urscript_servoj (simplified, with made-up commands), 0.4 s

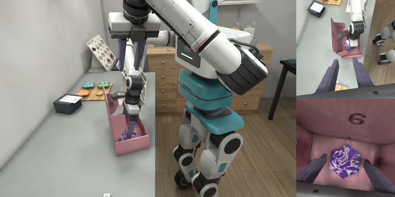R joints 101 5 -121 96 -98 60 95, 468 3 32, 26 -1 -97, -3 -100 0, 102. L joints 108 44 -63 84 -65 107 -36, 461 174 423, 8 -42 -90, -100 0 -9, 38. Torso joints 397. Base. Camera 598 757 625, -28 -83 -48, -94 34 -4
right: servoj([1.7615, 0.0957, -2.1088, 1.6694, -1.7122, 1.0438, 1.6617])
right: rq_move(51)
left: servoj([1.8802, 0.7594, -1.1013, 1.4731, -1.1290, 1.8642, -0.6324])
left: rq_move(179)
set_torso([0.397])
set_base([0.000, 0.000, 0.0000])

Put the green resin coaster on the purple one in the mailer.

right: servoj([1.9047, 0.1459, -2.0004, 1.8215, -1.6059, 1.1535, 1.6970])
set_base([0.000, 0.000, -0.0002])
